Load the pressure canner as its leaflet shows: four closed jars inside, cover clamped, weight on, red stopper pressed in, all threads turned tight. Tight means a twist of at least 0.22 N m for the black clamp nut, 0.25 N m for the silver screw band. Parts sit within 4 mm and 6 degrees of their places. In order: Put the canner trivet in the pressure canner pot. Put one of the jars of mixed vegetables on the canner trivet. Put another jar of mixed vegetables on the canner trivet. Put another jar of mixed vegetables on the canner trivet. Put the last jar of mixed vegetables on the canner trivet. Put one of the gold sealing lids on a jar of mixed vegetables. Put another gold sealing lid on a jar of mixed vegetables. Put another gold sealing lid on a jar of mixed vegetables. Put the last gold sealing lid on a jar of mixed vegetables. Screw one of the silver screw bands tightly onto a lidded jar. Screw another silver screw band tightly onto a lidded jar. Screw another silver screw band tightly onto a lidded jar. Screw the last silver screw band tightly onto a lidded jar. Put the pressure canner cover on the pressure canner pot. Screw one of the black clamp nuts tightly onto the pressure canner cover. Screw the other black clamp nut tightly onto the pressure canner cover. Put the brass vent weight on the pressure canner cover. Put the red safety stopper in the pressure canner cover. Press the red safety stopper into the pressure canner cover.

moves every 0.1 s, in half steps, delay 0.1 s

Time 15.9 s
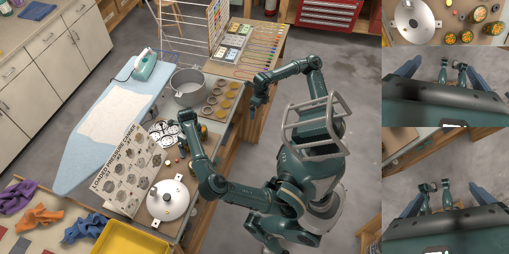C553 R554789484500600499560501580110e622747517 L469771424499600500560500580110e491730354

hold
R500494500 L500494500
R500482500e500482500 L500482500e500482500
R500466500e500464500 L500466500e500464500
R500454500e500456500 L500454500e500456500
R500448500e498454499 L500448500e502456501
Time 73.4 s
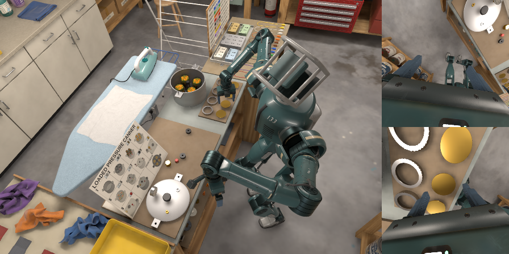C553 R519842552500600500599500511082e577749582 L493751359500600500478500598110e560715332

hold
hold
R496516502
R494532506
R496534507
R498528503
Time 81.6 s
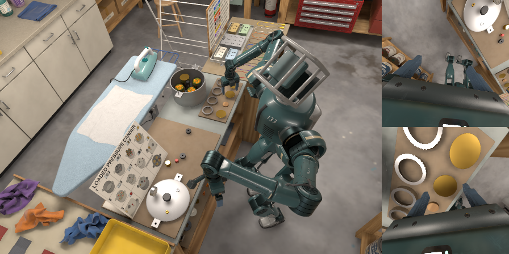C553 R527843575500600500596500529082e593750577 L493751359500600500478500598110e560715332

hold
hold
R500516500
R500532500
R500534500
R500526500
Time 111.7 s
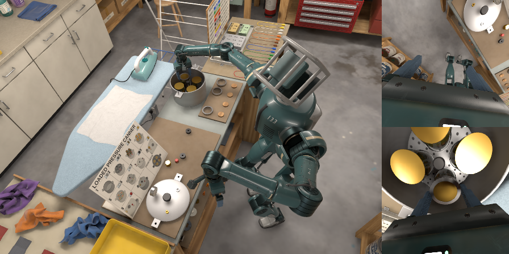C553 R453826600499600500405499470070e523760575 L493751359500600500478500598110e561715332

R501514498498610499500
R501514498500610500500
R499514497500610500500
R499512497498610499500
R499512497498612499500
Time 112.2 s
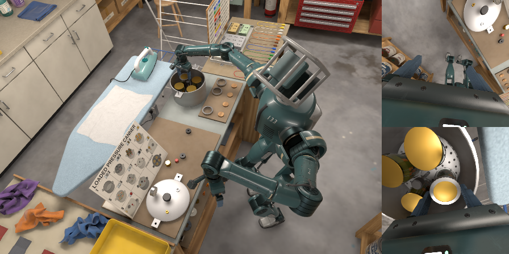C553 R453826600499600500425499567070e523760575 L493751359500600500478500598110e561715332

R499508497498612499500
R498502499498602499510
R498500499498564499506
R501500498500524500500
hold
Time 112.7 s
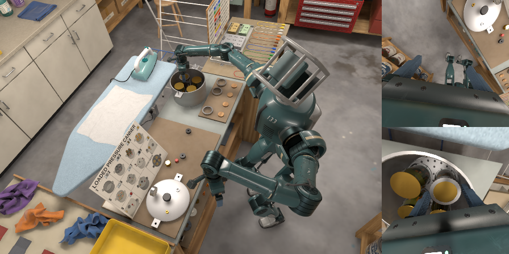C553 R453827600500600499505501600076e523760575 L493751359500600500478500598110e561715332

R500498500
R500490500
R500480500498496499500
R500482500500478500500e501488503
R500494500500452500477
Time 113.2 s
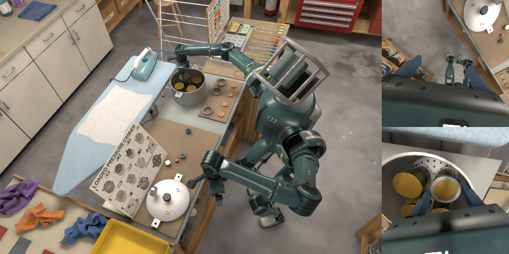C553 R453824600500600499506501600076e524760575 L493751359500600500478500598110e561715332

R500498500500424500500
R500500500500402500500
R500500500500392500500
R502502501500388500500
R500502500500388500500
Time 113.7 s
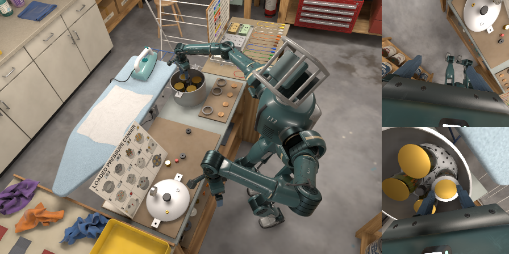C553 R453823600499600499437500578053e524759575 L493751359500600500478500598110e560715332

R500500500500390500500
R500500500501390498500
R500500500501388498500
R500500500500388500500
R500500500500390500500
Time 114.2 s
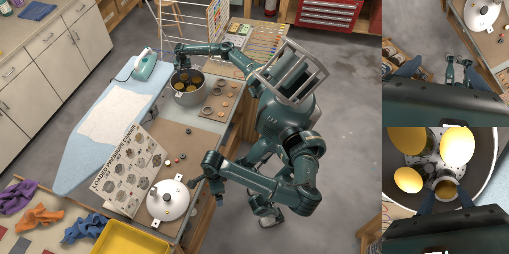C553 R453823600500600499401500484053e523759575 L493751359500600500478500598110e560715332

R500500500500390500500
R500500500500388500500
R500500500500388500500
R499500502500398500500
R500504500500436500500e497494501
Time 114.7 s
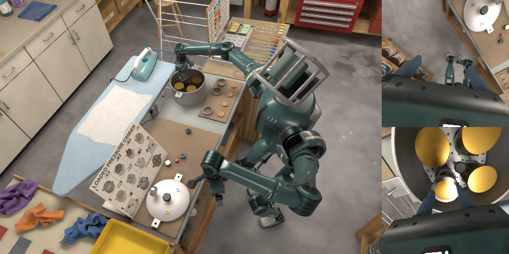C553 R453823600500600500464499407053e524760575 L493751359500600500478500598110e560715332

R500506500
R500504500500496500500
R500502500
hold
hold
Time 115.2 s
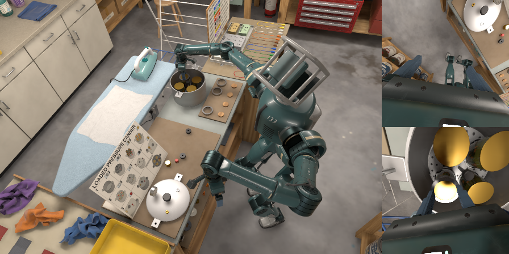C553 R453824600500600500492500400053e523759575 L493751359500600500478500598110e561715332

hold
R500502500500504500500
R499508502500510500500
R499514502500518500500
R499518502500528500500
R498524503500534500500
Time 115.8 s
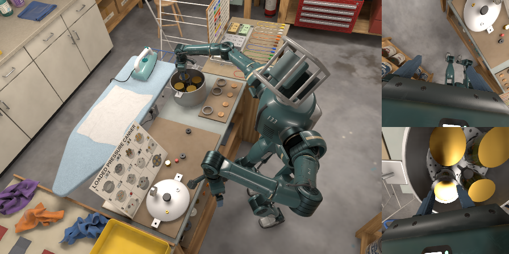C553 R453824600499600499482499402053e523759575 L493751359500600500478500598110e561715332

R498530503501536498500
R497534505501550498500
R497538505501572498500
R497540505501586498500
R497542505500590500500
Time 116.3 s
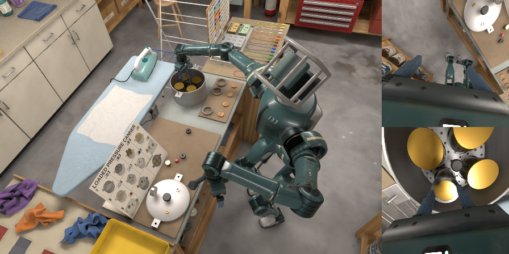C553 R453825600499600499436499423053e522760574 L494751358499600500478500598110e561715332

R497542505500592500500
R497544505501594498500
R497544505498596499500
R499544506500594500500
R499544506501592498500
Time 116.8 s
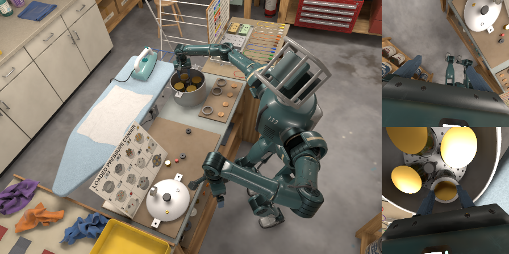C553 R452825600499600499400499500053e522760574 L494751358499600500478500598110e561715332

R499544506500592500500
R499544506500592500500
R499544506501592498500
R500544504501592498500
R500544504501590498500
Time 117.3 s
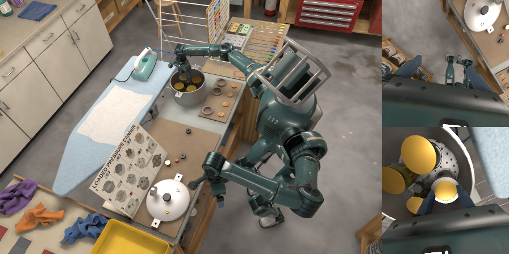C553 R452825600499600499435500576053e521760574 L494751358499600500478500598110e561715332

R500546504501576498500
R500546504501556498500
R500546504501538498500
R500546504501526498500
R501546503502514497500
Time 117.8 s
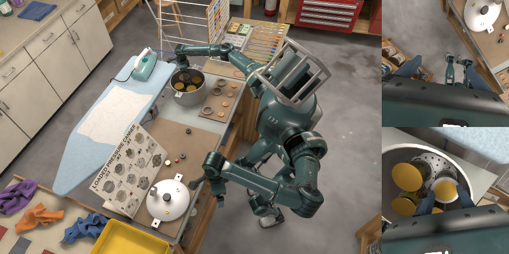C553 R452825600498600499484501599053e522761574 L494751358499600500478500598110e561715332

hold
hold
R501530503
R501514503
R501494503
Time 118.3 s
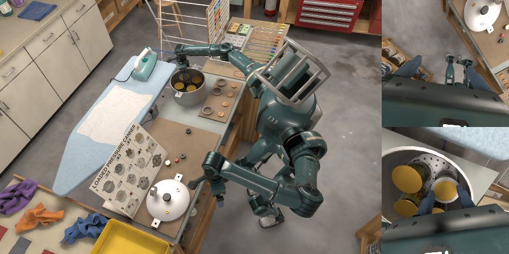C553 R452825600499600499487501599053e522760574 L493751358500600500478500598110e561715332

R501476503500496500500
R503460499500466500500
R507458497500432500533
R512462496500410500500
R520468494500402500500
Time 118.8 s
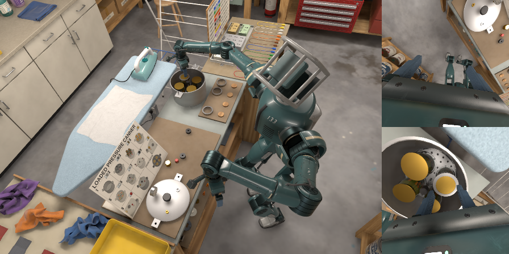C553 R453817600500600499454501589059e524758575 L493751359500600500478500598110e561715332

R530476490500400500500
R539484487500398500500
R547494485500398500500
R553500483500398500500
R554502482498400499500
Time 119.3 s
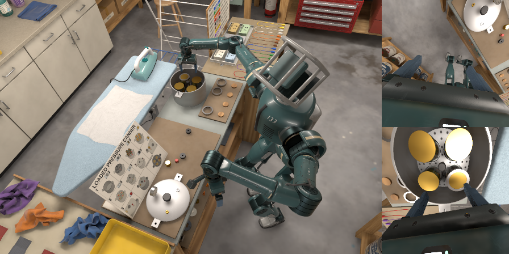C553 R463812597499600500401499514086e536755581 L493751359500600500478500598110e560715332

R554502482498400499500
R556502483498398499500
R556504483500398500500e556488509
R554504482500398500500e558494505
R554502482500398500500
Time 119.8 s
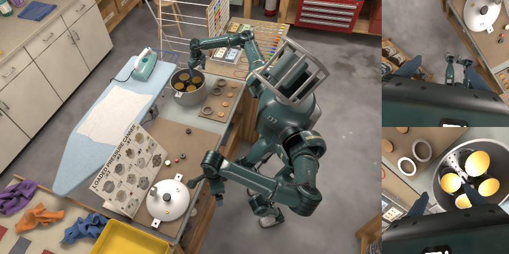C553 R478812592499600500431499427086e552750584 L493751359500600500478500598110e560715332

R556502483499398497500
R556502483499400497500
R554506482500400500500
R554510482499398502500e551492494
R556520483498398499500e549496493
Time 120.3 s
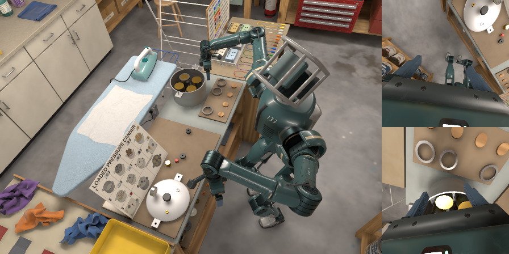C553 R493813588499600500520500402086e566746584 L493751359500600500478500598110e560715332

R553532483498402499500e545498493
R547558485500412500500
R537578486500428500500
R521586492500458500500
R508584498
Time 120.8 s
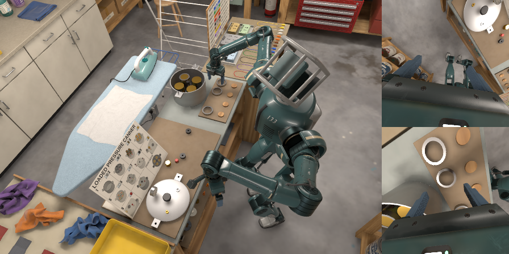C553 R505828584500600500583500445086e576745582 L493751359500600500478500598110e561715332

R503566499498498499500e475512506
R500542500e481512504
R498520499e489506503
Re497502501
R500500500
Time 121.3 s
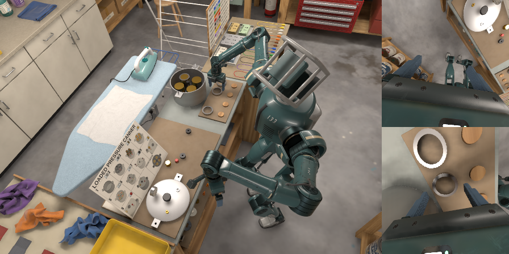C553 R506841584500600499585500447086e571747583 L493751359500600500478500598110e561715332

hold
hold
hold
R500518500
R500534500
R500536500
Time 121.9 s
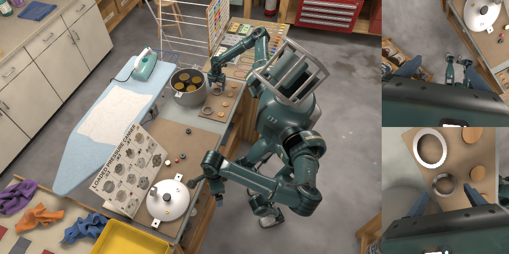C553 R506842584500600499585500447086e570747583 L493751359500600500478500598110e561715332

R500530500
hold
R500504500
hold
R500500500500500500475
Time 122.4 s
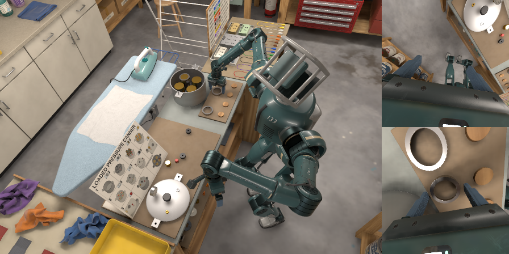C553 R506848584500600499585500447086e567748584 L493751359500600500478500598110e561715332

hold
hold
hold
hold
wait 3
R500476500
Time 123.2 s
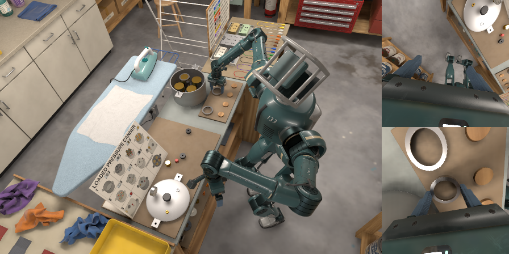C553 R506848584500600499585500447070e567748584 L493751359500600500478500598110e561715332

R500448500
R500422500e542492493
R500406500
R499398502500498500500
R496400502500490500500
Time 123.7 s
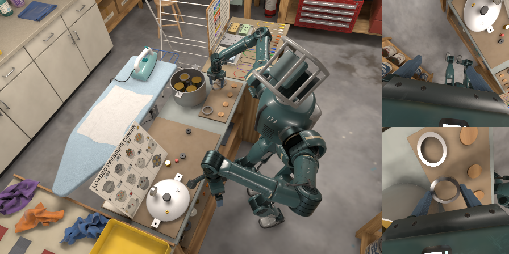C553 R506832584499600499585500447070e575746583 L493751359500600500478500598110e561715332

R477416507500462500500e500500500
R455434512501432498500e471512508
R439458514501410498500e450514512
R437478515500400500500e442514511
R436488516500398500500e438514509
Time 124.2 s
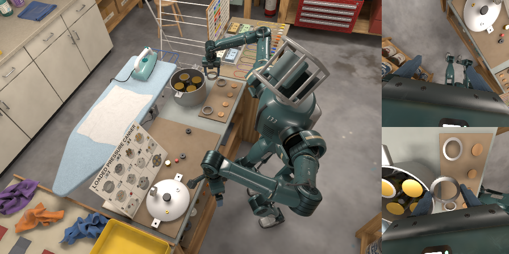C553 R497812586500600499600500490070e572746583 L493751359500600500478500598110e561715332

R436488516502398501500e437514506
R437490515502396501500e440512502
R437492515502398501500e441516501
R442508513500406500500
R450524512500420500500
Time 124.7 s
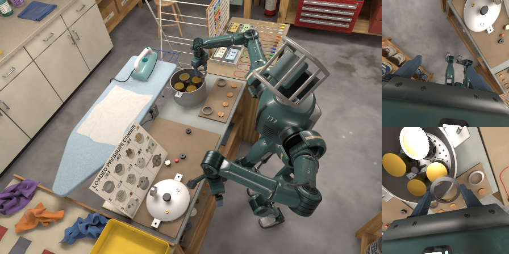C553 R480809590500600499565501576070e556750584 L493751359500600500478500598110e561715332

R471536508502452501500
R491534504502482501500
R502520501
R500506500
R500500500
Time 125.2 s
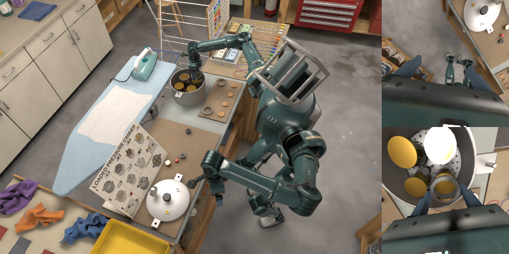C553 R473816591499600500531500595070e548752583 L493751359500600500478500598110e561715332

hold
hold
R497516501
R494532501
R494536501
R497532501
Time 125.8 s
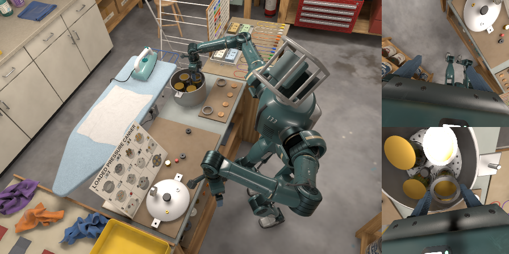C553 R473819591500600500531500595070e547752583 L493751359500600500478500598110e561715332

R502526501
R503522499500508500500
R500512500500546500500
R500512500498586499500
R500512500498606499500
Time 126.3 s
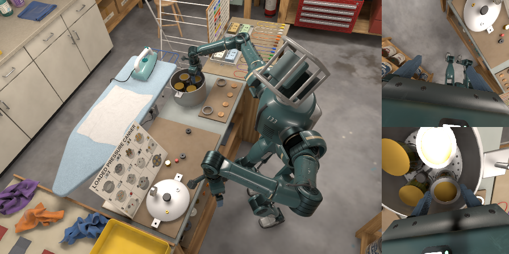C553 R472824592499600500544500590070e546752583 L493751359500600500478500598110e561715332

R501512498500610500500
R501512498499612502500
R498512499499612502500
R498512499497610501500
R498512499499610502500
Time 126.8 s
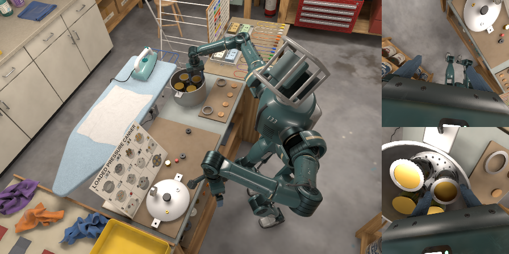C553 R473824592499600500600501509070e546752583 L493751359500600500478500598110e561715332

R498512499500612500500
R498512499500612500500
R498512499500612500500e502506501
R500512500500612500500e499506502
R499512502500612500500e499502502
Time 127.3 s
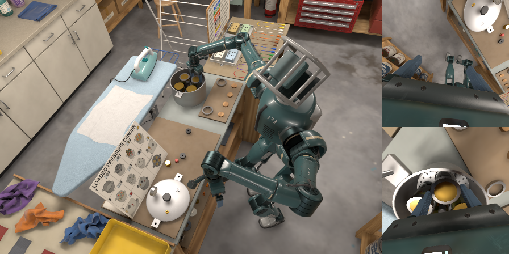C553 R473825591500600500559500419070e546752583 L493751359500600500478500598110e560715332

R497512501500610500500e497500501
R499512502500610500500e497502501
R499512502500612500500e500502500
R499512502500612500500e500502500
R499512502500612500500
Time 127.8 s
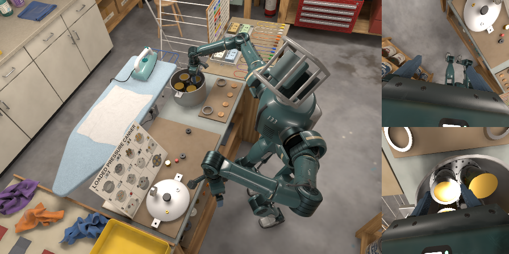C553 R473825591500600500461500408070e546752583 L493751359500600500478500598110e561715332

R499512502500612500500
R501512503500612500500
R501512503500610500500
R501512503500612500500
R502512501500612500500
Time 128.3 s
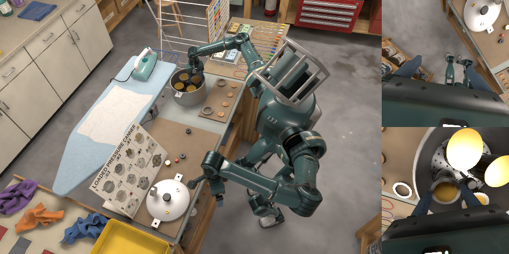C553 R472825591500600500403499477070e545752583 L493751359500600500478500598110e561715332

R503512502500612500500
R503512502500612500500
R502510501498612499500
R503506499498610499500
R501500498500604500510
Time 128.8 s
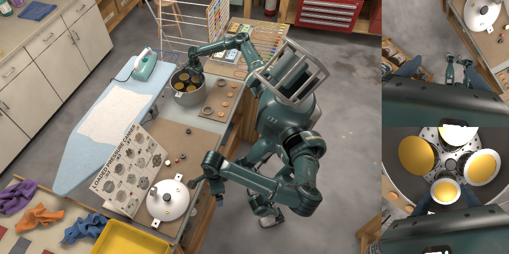C553 R472825591499600500431500572070e545752583 L493751359500600500478500598110e560715332

R501500498500566500506
R500500500500524500500
hold
R500498500
R501490498
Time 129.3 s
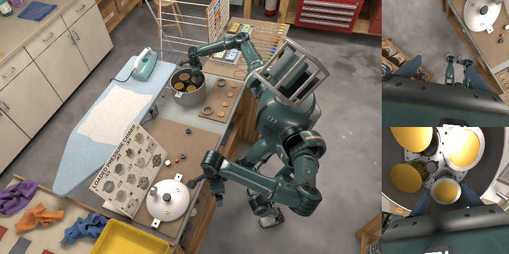C553 R472825591499600500484500599076e546752583 L493751359500600500478500598110e561715332

R503484499500496500500e506504501 Le500498500
R502488501500478500500
R500494500500452500477
R500500500498424499500
R500500500498402499500
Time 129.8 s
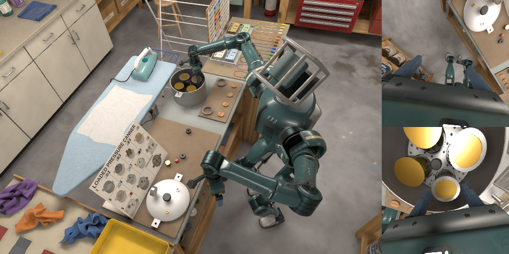C553 R473823591499600500466500594073e547752583 L493751359500600500478500598110e561715332

R500500500500392500500
R500500500502388501500
R500500500500388500500
R500500500500390500500
R500500500500390500500
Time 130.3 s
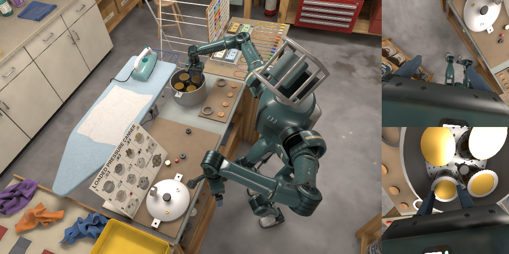C553 R473823591499600499406500533053e546752583 L493751359500600500478500598110e561715332

R500500500500390500500
R500500500500390500500
R500500500500390500500e501504503
R500500500500390500500
R500500500502390501500
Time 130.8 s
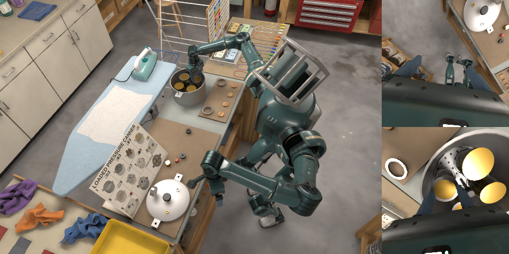C553 R473823591500600499430499428053e546752583 L493751359500600500478500598110e561715332

R500502500502390501500
R500502500500396500500
R500502500498436499500
R500504500500478500500
R500504500
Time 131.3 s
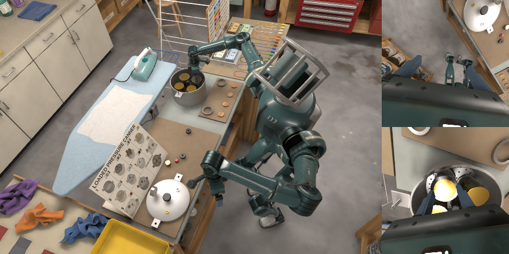C553 R473823591500600499512500401053e546752583 L493751359500600500478500598110e561715332

hold
hold
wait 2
R499504502500502500500
R501508503500508500500
R501512503500518500500
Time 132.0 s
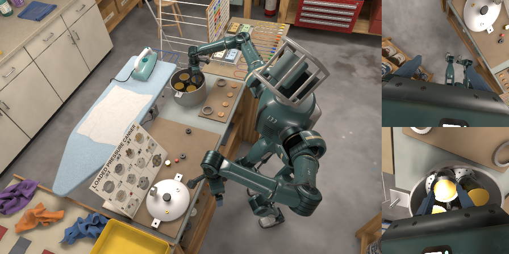C553 R473824591499600500513500401053e546752583 L493751359500600500478500598110e561715332

R501514503500528500500
R500520504501536498500
R501526506501538498500
R501532506501550498500
R501536506501574498500
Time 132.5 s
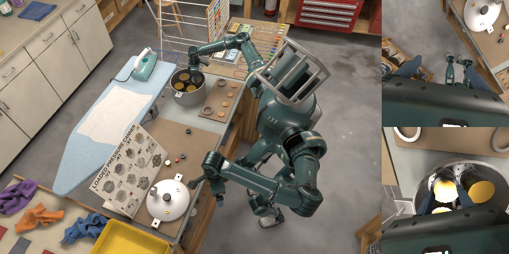C553 R473824592499600499487499401053e546752583 L493751358500600500478500598110e561715332

R501540506501590498500
R501542506499596497500
R501542506499596497500
R500544504499596497500
R500544504498596499500
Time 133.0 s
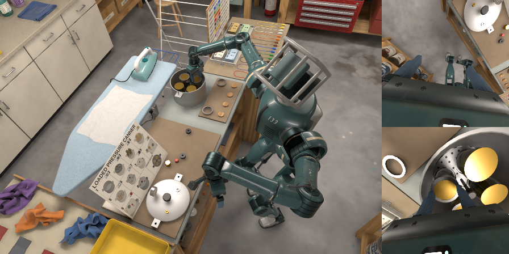C553 R473825592499600500420499440053e545752583 L494751358500600500478500598110e561715332

R500544504500594500500
R500544504500594500500
R500544504500596500500
R500544504500596500500
R500544504500596500500
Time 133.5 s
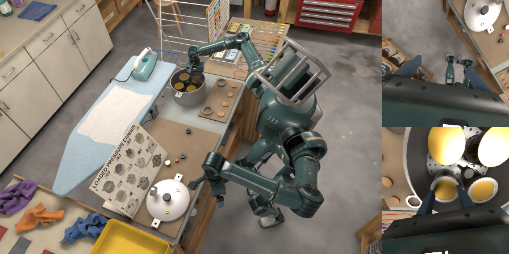C553 R473825592500600500403500525053e545751583 L494751358500600500478500598110e561715332

R500544504500596500500
R500544504500588500500
R500546504500568500500
R501546503500546500500
R502546501501530498500
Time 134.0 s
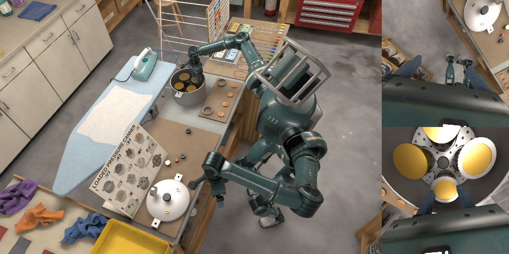C553 R473825592499600499451500587053e545751583 L494751358500600500478500598110e561715332

R502546501501520498500
hold
hold
R500530500
R500512500
